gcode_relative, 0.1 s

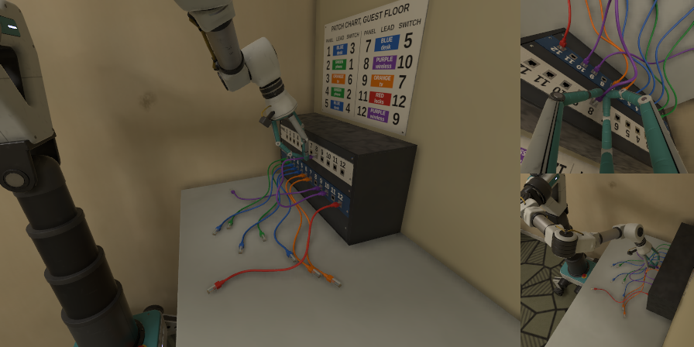R 688 -48 1013, 42 6 -91, -16 99 0, 5, tips 0 -16 200, 5 2 201, -5 1 201. Base. Camera 395 -685 1262, 22 89 -40, 96 -27 -6

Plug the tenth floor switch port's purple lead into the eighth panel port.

G91 G1 X0.1 Y-1.1 Z-0.2 A0.0 B0.0 C0.0 S11.0
M100 (thumb) 0.0 13.7 -5.6
M100 (index) -16.0 -9.0 -8.6
M100 (middle) 16.3 -9.2 -8.5
